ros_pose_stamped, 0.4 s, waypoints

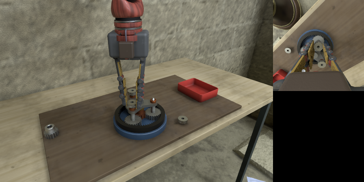R 568 -60 122, 0 0 -100, 94 35 0, 27. Base. Camera 349 308 367, 43 -78 -46, -88 -47 -3
pose: {position: {x: 0.5678, y: -0.0604, z: 0.1222}, orientation: {x: 0.568, y: 0.823, z: 0.001, w: 0.000}}
gripper: {position: 0.0268}
base: {forward: 0.0000, left: 0.0000, turn_left: 0.000}

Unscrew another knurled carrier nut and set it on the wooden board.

pose: {position: {x: 0.5682, y: -0.0602, z: 0.1227}, orientation: {x: 0.195, y: 0.981, z: -0.002, w: 0.003}}
gripper: {position: 0.0369}
